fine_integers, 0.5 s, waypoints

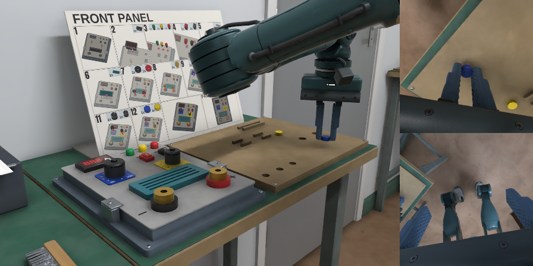R 412 -63 270, 0 0 -100, 0 -100 0, 110. L 363 215 30, 0 0 -100, 44 90 0, 16. Base. Camera -338 581 269, 94 -14 -30, -15 -99 -1
41198,-6286,26991,-31412,2,6,11000,36341,21517,2982,-7091,-30594,10,1648,0,0,0

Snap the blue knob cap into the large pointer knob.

41179,-6267,27001,-31415,2,0,11000,31091,39389,7126,-7096,-30577,20,46,-10,-8,1
